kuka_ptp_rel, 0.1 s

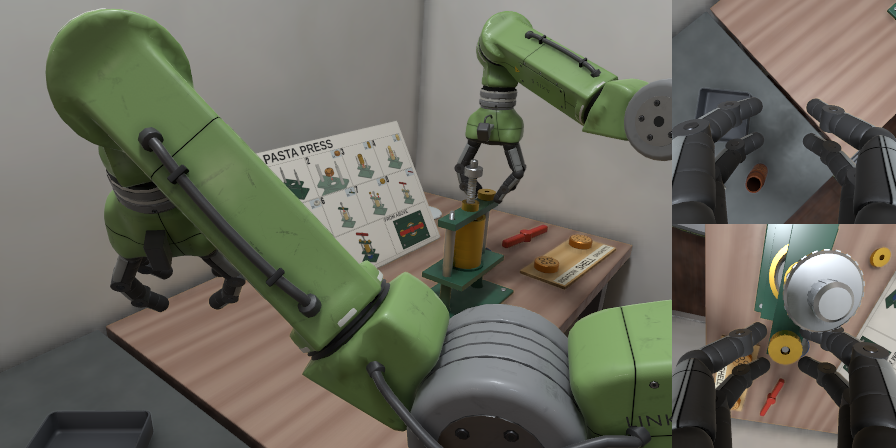R joints 17 4 84 21 55 -141 22, 541 -340 201, 0 0 -100, 96 28 0, 28, tips 19 -22 147, 18 22 147, -18 21 146, -18 -22 146. L joints 23 -3 60 77 145 156 156, 543 268 260, 38 -34 -86, -67 -74 0, 38, tips 18 27 147, 18 -27 146, -18 -27 146, -18 27 146. Torso joints 736. Base. Camera 113 515 522, 63 -67 -39, -73 -68 0

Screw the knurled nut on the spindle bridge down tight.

R: PTP_REL {A1 0.67, A2 1.42, A3 -1.84, A4 0.59, A5 -0.27, A6 0.46, A7 -3.30}
R: GRIP(28.7)
R: SET_middle({middle_x 0.0, middle_y 1.4, middle_z 0.2})
L: PTP_REL {A1 -0.07, A2 -0.04, A3 0.04, A4 0.04, A5 -0.06, A6 0.01, A7 0.04}
L: GRIP(38.6)
